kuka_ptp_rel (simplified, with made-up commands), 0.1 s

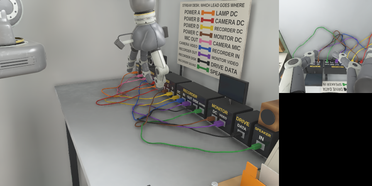R joints -13 40 -70 127 -99 -58 24, 401 -306 1049, 18 -3 -98, 29 96 2, 44, tips 0 -35 176, 30 124 157, 0 32 178, -30 124 157. Torso joints 879. Base. Camera -112 -824 1267, 62 71 -34, 75 -66 0

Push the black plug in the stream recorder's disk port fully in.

PTP_REL {A1 0.56, A2 0.65, A3 1.59, A4 -0.72, A5 1.15, A6 0.41, A7 -0.12}
GRIP(39.9)
